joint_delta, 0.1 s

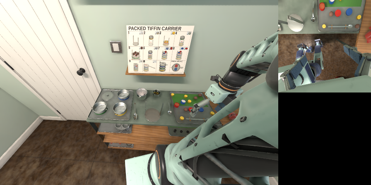R joints 12 -8 -43 124 -6 62 -52, 202 -275 273, 0 0 -100, 0 -100 0, 138. Torso joints 354. Base. Head -11 44. Camera 1 118 694, 70 -14 -70, -20 -98 0

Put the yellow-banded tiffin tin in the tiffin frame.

R501497500502498500501500 B514488498
